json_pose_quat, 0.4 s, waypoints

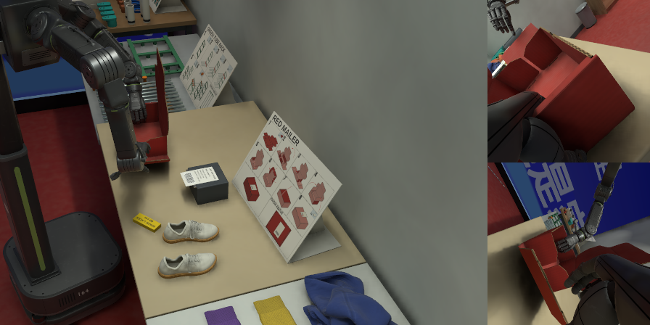R 225 -445 130, 50 18 -85, 20 93 31, 50, tips 12 8 104, 18 71 105, 4 71 105, -10 71 103, -23 73 92. L 380 -43 18, 4 0 -100, 37 93 1, 12, tips 14 -23 104, 18 -47 103, 4 -48 104, -10 -45 102, -24 -46 91. Base. Camera -369 -1810 1241, 47 64 -60, 82 -57 4
{"right": {"position": [0.225, -0.445, 0.130], "rotation": [0.243, 0.139, 0.951, 0.128], "gripper": 0.050, "thumb": [0.012, 0.008, 0.104], "index": [0.018, 0.071, 0.105], "middle": [0.004, 0.071, 0.105], "ring": [-0.010, 0.071, 0.103], "little": [-0.023, 0.073, 0.092]}, "left": {"position": [0.380, -0.043, 0.018], "rotation": [0.018, 0.188, 0.982, 0.001], "gripper": 0.012, "thumb": [0.014, -0.023, 0.104], "index": [0.018, -0.047, 0.103], "middle": [0.004, -0.048, 0.104], "ring": [-0.010, -0.045, 0.102], "little": [-0.024, -0.046, 0.091]}, "base": [0.000, 0.000, 0.000]}

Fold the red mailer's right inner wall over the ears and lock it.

{"right": {"position": [0.229, -0.445, 0.128], "rotation": [0.242, 0.140, 0.952, 0.128], "thumb": [0.013, 0.008, 0.104], "ring": [-0.011, 0.071, 0.103]}, "left": {"position": [0.378, -0.041, 0.005], "rotation": [0.000, 0.181, 0.983, 0.000], "gripper": 0.000, "thumb": [0.014, -0.034, 0.102], "index": [0.017, -0.047, 0.104], "little": [-0.023, -0.047, 0.091]}}
